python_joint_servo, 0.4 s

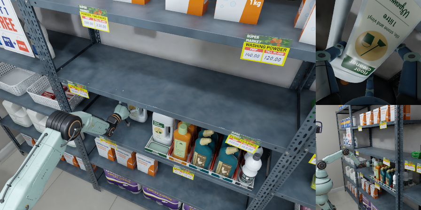R joints -2 60 81 8 -56 -94, 819 7 144, 100 -7 0, 7 100 0, 109, tips 0 -63 146, 53 36 148, -48 36 148. Torso joints 313. Base. Camera -35 -556 1071, 66 30 -69, 42 -91 0
arm.servo_j([-0.042, 1.042, 1.420, 0.138, -0.981, -1.647])
arm.gripper.move(0.109)
arm.move_thumb(0.000, -0.063, 0.146)
arm.move_index(0.053, 0.036, 0.148)
arm.move_middle(-0.048, 0.036, 0.148)
torso.move(0.313)
base.move(0.000, 0.000, 0.000)

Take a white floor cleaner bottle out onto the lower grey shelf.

arm.servo_j([-0.043, 1.044, 1.415, 0.140, -0.974, -1.641])
arm.gripper.move(0.113)
arm.move_thumb(0.000, -0.061, 0.146)
arm.move_index(0.055, 0.038, 0.148)
arm.move_middle(-0.052, 0.038, 0.148)
